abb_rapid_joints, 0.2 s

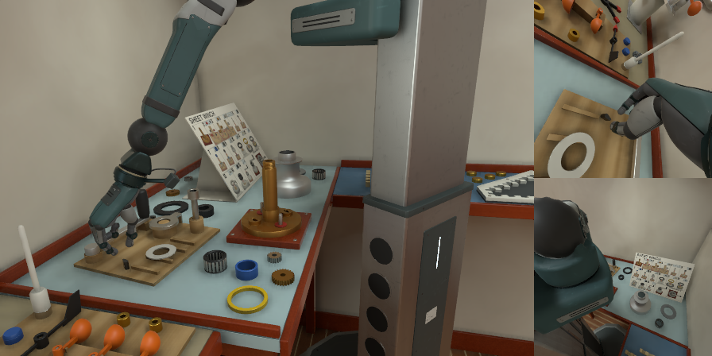R joints -79 94 56 0 -24, 183 617 60, 23 -12 -97, -14 98 -16, 9, tips 15 29 124, 16 61 124, 6 43 73. Torso joints 948. Base. Camera -552 747 408, 79 -54 -30, -58 -82 -4
MoveAbsJ [-78.8,93.9,56.4,-0.3,-24.1], vmax, fine, tool0;
g_MoveTo 8.7;
Set_thumb [15.2,28.5,123.7];
Set_index [15.8,61.4,124.4];
Set_middle [6.4,43.1,72.5];
Set_torso [948.2];
Set_base [0.0,0.0,0.0];

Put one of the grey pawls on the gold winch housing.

MoveAbsJ [-79.2,96.2,54.6,-1.1,-24.2], vmax, fine, tool0;
g_MoveTo 11.0;
Set_thumb [14.6,28.6,124.8];
Set_index [14.8,65.6,125.5];
Set_middle [6.3,43.1,74.3];
Set_base [-0.3,0.0,0.0];
